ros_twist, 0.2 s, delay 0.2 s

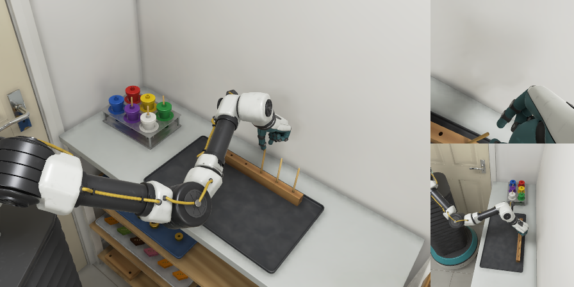R 490 -629 1018, 0 0 -100, 79 -62 0, 8, tips 15 31 124, 16 63 126, 6 44 74, -10 40 66, -21 40 59. Base. Camera -409 -551 1815, 74 6 -67, 13 -99 5

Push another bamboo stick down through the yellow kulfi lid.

twist: {linear: {x: 0.006, y: 0.001, z: -0.068}, angular: {x: 0.00, y: 0.00, z: 0.00}}
gripper: {position: 0.001}
thumb: {thumb_x: 0.003, thumb_y: 0.023, thumb_z: 0.000}
index: {index_x: -0.002, index_y: -0.024, index_z: 0.000}
middle: {middle_x: -0.005, middle_y: -0.001, middle_z: 0.001}
ring: {ring_x: -0.005, ring_y: 0.003, ring_z: 0.003}
little: {little_x: 0.000, little_y: 0.000, little_z: 0.000}
cmd_vel: {linear: {x: 0.000, y: 0.000}, angular: {z: 0.00}}
